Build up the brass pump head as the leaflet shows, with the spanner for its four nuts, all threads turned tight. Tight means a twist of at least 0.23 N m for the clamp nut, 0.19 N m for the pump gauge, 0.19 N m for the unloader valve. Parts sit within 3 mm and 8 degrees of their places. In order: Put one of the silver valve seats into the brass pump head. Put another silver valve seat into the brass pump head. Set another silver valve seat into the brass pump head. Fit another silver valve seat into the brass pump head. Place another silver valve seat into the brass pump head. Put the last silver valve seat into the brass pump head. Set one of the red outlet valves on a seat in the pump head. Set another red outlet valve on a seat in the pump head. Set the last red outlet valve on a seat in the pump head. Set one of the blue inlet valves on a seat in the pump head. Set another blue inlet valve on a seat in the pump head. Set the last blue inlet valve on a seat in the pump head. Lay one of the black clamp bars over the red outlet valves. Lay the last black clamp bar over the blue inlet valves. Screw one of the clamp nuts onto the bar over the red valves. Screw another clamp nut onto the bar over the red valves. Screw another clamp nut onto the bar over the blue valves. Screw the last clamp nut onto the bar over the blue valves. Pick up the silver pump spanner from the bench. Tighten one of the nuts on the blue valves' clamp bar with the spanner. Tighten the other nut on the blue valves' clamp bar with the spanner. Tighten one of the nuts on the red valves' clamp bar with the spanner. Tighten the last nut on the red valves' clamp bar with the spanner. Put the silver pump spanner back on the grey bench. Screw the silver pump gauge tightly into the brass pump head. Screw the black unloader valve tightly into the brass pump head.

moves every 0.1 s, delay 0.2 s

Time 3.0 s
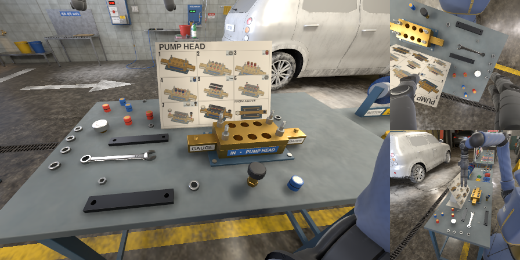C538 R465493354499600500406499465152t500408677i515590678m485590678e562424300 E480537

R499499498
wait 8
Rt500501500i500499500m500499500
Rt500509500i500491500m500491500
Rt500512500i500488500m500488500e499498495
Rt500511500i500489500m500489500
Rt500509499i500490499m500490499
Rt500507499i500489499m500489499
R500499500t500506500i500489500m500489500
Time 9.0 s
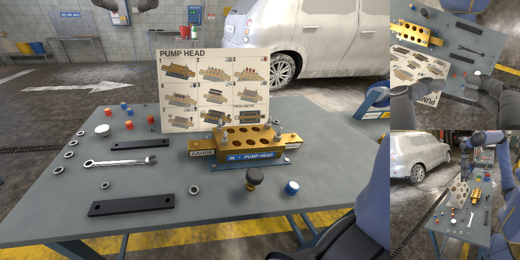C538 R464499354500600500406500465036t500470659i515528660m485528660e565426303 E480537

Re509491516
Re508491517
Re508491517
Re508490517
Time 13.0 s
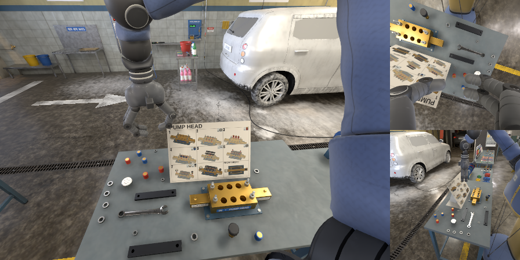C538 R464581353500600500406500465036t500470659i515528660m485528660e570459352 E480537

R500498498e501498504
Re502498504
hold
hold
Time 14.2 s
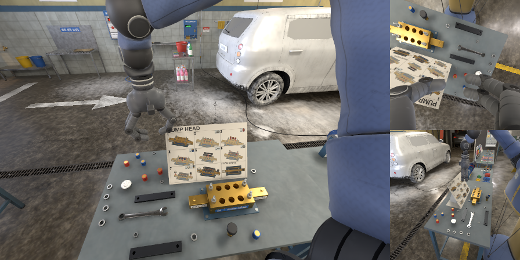C538 R464585353500600499406499465036t500470659i515528660m485528660e567460354 E480537

B481557432
B480562427
B480564424
B480563425
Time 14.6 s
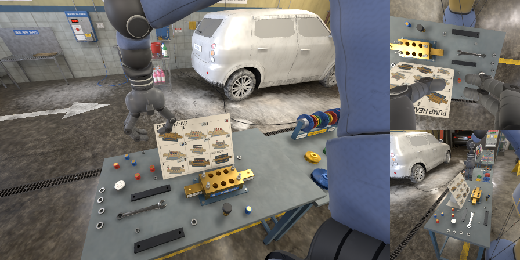C538 R464584353500600500406500465036t500470659i515528660m485528660e566460357 E480537

B481559429
B482553436
B484545446
B488535458
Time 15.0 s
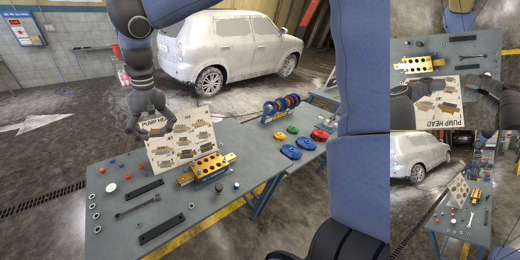C538 R464585354500600500406500465036t500470659i515528660m485528660e568461358 E480537

B492523472
R500499500500500500500 B496511487
hold
R500499499
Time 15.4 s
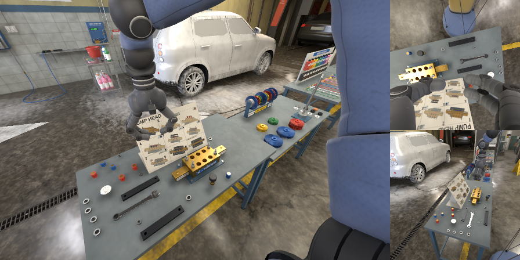C538 R465585354500600500406500465036t500470659i515528660m485528660e570461356 E480537

hold
hold
hold
hold
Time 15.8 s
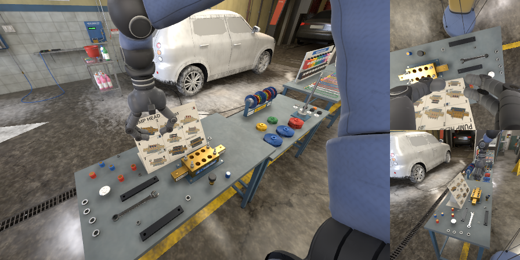C538 R464585353499600500406499465036t500470659i515528660m485528660e569461353 E480537

hold
hold
E503505
E512520
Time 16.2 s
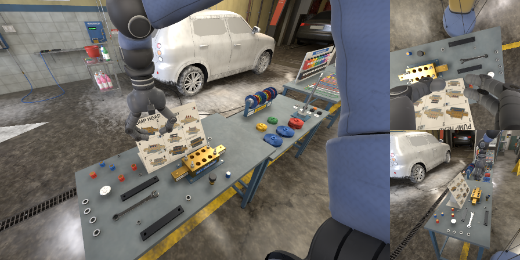C538 R464585353500600500406500465036t500470659i515528660m485528660e569461354 E480537

E522535
E523538
hold
hold
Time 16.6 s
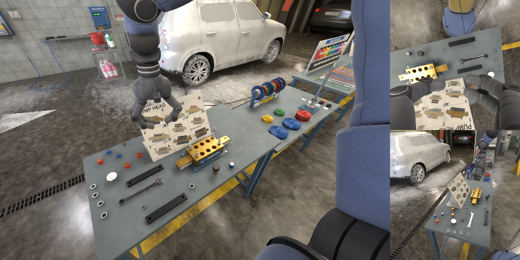C543 R471583356500600500405499470036t500470659i515528660m485528660e575459351 E483542

hold
hold
hold
hold
hold
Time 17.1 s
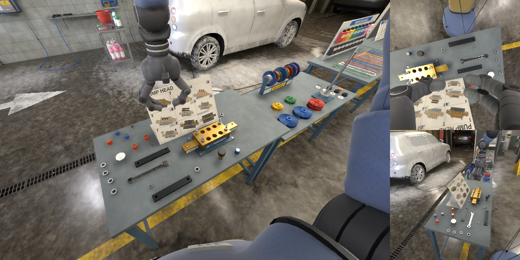C547 R476581358500600500403499474036t500470659i515528660m485528660e580457348 E485546

R502501496500492500500
R506504494500483500500
R512507492500472500500e510500498
R516510490500463500500e512499496
R519512487500456500500e514500496
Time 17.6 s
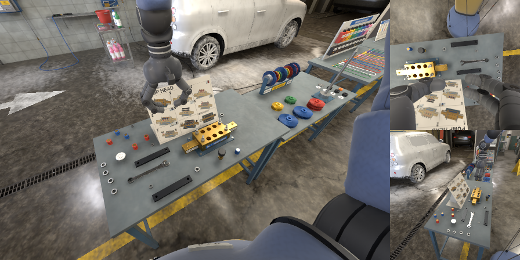C547 R478583357499600500409499459036t500470659i515528660m485528660e581458348 E485546

R519512486501453500500e515502497
R520512487501452500500e516503497
R519512487500453500500e515503497
R518512488500456499500e514504498
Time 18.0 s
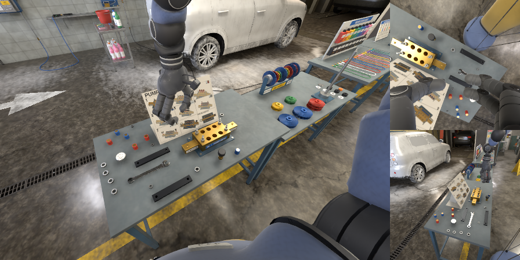C547 R486588352499600500451500413036t500470659i515528660m485528660e586457346 E485546

R517513489500460499500e512505500
R514519490500465500500e509509505
R511527491500470500500e504513512
R509540493500477500500e496520520
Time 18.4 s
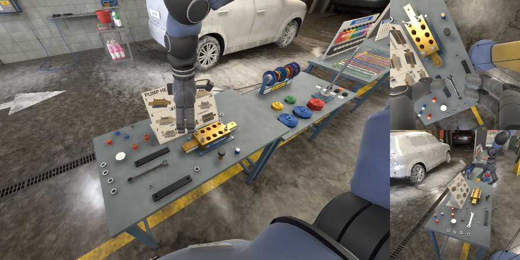C547 R493594348500600500510500401036t500470659i515528660m485528660e591458345 E485546

R508550494500482500500e490527526
R505556495500486500500e486533532
R503557495500490500500e483537533
R503557496500493500500e482539533
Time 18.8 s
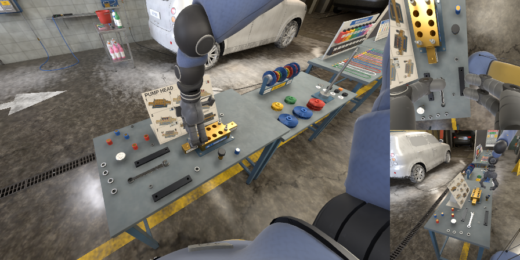C546 R497612346500600500541500409036t500470659i515528660m485528660e589465352 E485546

R502556497501495500500e483541532
R501555497501496500500e483544531
R501554497e486547529
R500547498e498554528
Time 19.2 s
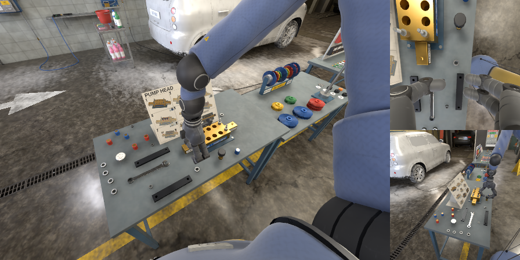C547 R499637345500600500550499414036t500470659i515528660m485528660e581480366 E485546

R500538499501499501500e509560524
R500526499e513551517
R500516498e510535510
R499506498e507518505
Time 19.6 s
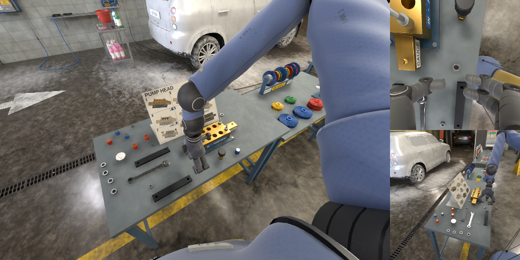C547 R499656345500600500552500415036t500470659i515528660m485528660e578502377 E485546

hold
hold
hold
hold
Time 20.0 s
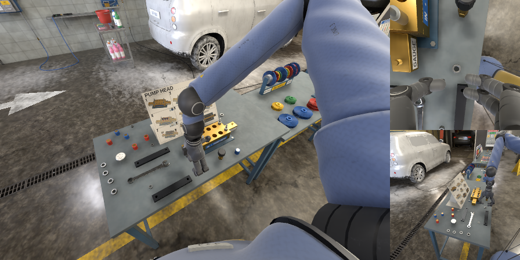C547 R499659345500600500552500415036t500470659i515528660m485528660e579511380 E485546

hold
hold
R502506501e512518503
R505513503e520533505
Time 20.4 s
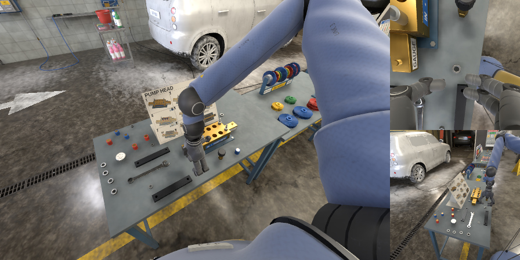C547 R499659345500600500552500415036t500470659i515528660m485528660e579511380 E485546

R508520505e521536505
R508522506500501500500e519537504
R505522503e516539504
R501520500e511532504
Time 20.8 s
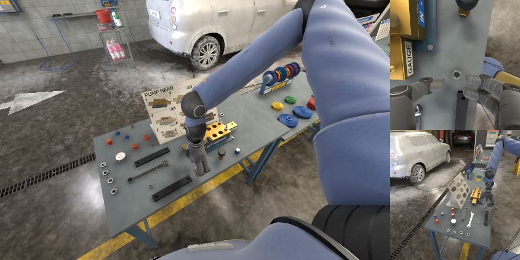C547 R501665347500600500552500415036t500470659i515528660m485528660e584520382 E485546

R499515499e502521502
R499510499e500512501
R500505498e503507500
Re504504499
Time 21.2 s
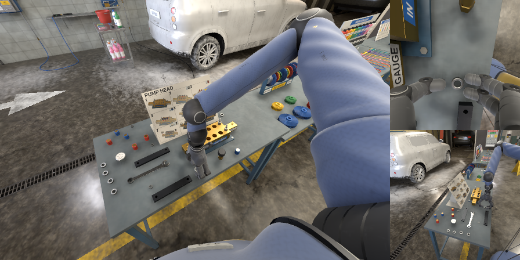C547 R502673347500600500552500414036t500470659i515528660m485528660e587532383 E485546

hold
Rm500501500
Ri500501501
hold
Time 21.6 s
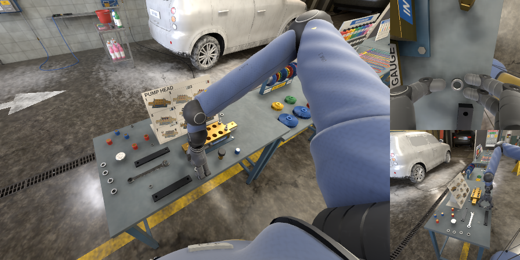C547 R502674347500600500552500414035t500470659i515528660m485528660e588533384 E485546

hold
R499501499m500501501
R499502499i500502501
hold
Rt500499500
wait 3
R499498499
R499494498t500504501i500497501m500497501
R499494498t500505500i500495500m500495500
Rt500505500
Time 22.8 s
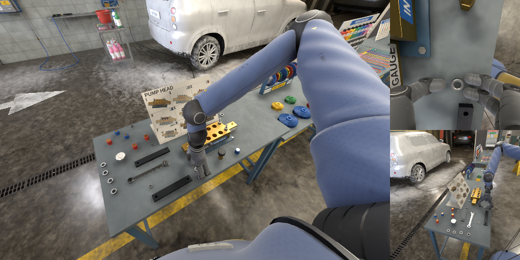C547 R502673347500600500552500414037t500470658i515529660m485529660e588533384 E485546

Rt500503500i500495500m500495500
Rt500502500i500495500m500495500
Rt500502500i500495500m500495500
Rt500503500i500495500m500495500
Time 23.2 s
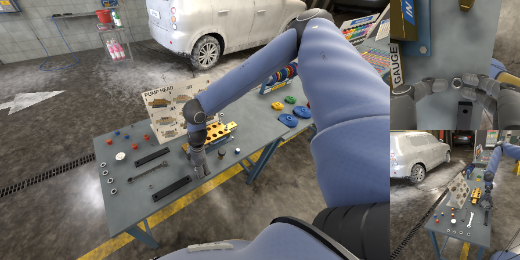C547 R502672347500600500552500414026t500475659i515523660m485523660e588532383 E485546

Rt500504500i500495500m500495500
Rt500504500i500495500m500495500
Rt500504500i500495500m500495500
Rt500499500i500498500m500495500
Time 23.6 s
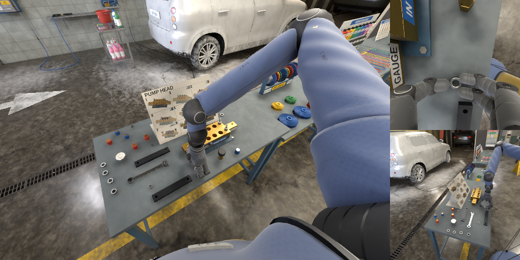C547 R502672347500600500552500414016t500478659i515517660m485517660e588532383 E485546

Rt500503498i500497498m500497498
Rt500507496i500495497m500495497
Rt500510494i500493495m500493495
Ri500493496
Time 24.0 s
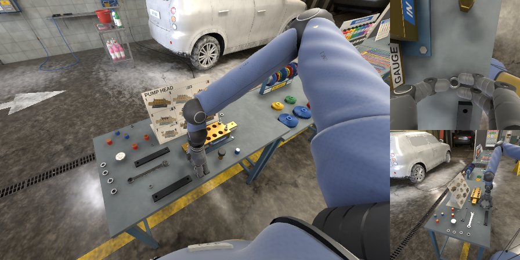C547 R502672347500600500552500414014t500479659i515515660m485515661e588532383 E485546

Rt500511495i500491496m500491496
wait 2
R499494499
R499490499
R499486499
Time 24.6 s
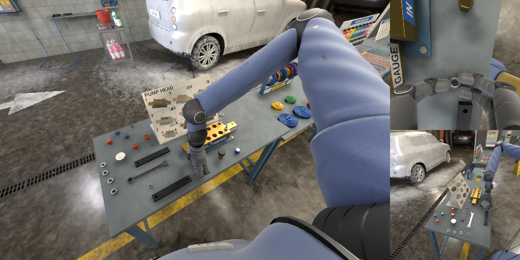C547 R502672347500600500552500414014t500479659i515516661m485516661e588532383 E485546

R499486499
R499484499
R499481499
R500474502500499499500e507479494
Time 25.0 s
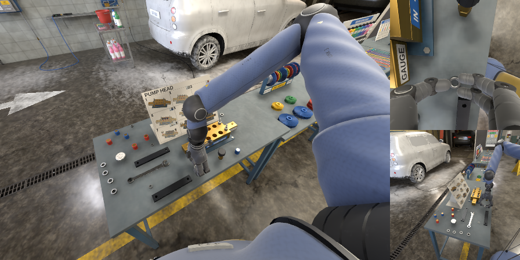C547 R502668347500600500552500414014t500479659i515516661m485516661e589529382 E485546

R501467506e511472491
R502460517500498500500e519470486
R504459528500497500500
R506463539500496500500
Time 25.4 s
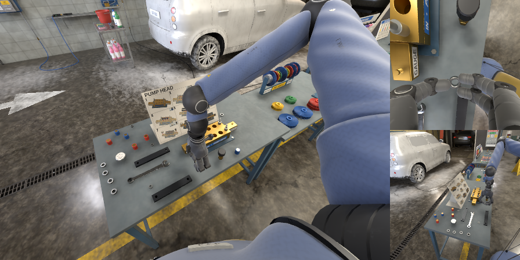C547 R503658348500600500552500415014t500479659i515516661m485516661e591520380 E485546

R507470546500495500500
R508478552500495499500e521489489
R508484554500495499500e515492492
R508492554501495499500e512497495
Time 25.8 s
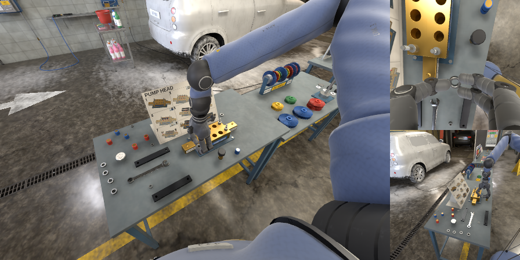C547 R505643364500600500557500418014t500479659i515516661m485516661e602511374 E485546

R508499552501495500500e508504498
R508509543501495500500e503510502
R506518533e499514505
R504527521501498500500e497518507
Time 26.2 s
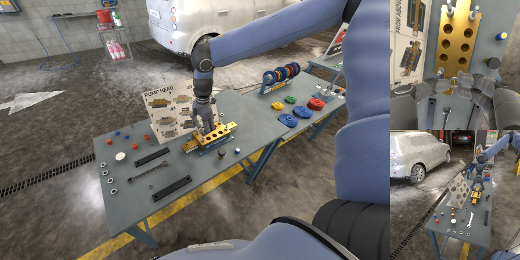C547 R509639386500600499563499422014t500479659i515516661m485516661e606509371 E485546

R501531511
R500526503
R500518500
R500508499
